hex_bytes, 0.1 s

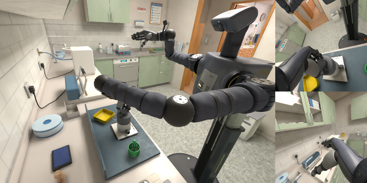R 3 86 927, -79 51 -33, -57 -42 71, 96, tips 15 -12 123, 21 106 124, 4 106 125, -13 107 122, -28 104 102. L -58 410 549, 0 100 -1, -61 0 -79, 32, tips 15 -25 124, 21 -71 125, 4 -72 125, -12 -65 122, -28 -68 110. Camera 550, 2 46 89, 100 -4 0

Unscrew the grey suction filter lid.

7FF8007FF8008008000008008008008008008008008008008008008008008008007FC7F48038047FF560D498017F27FC7FD81A7FF7FD8117FC8008008007FF814800
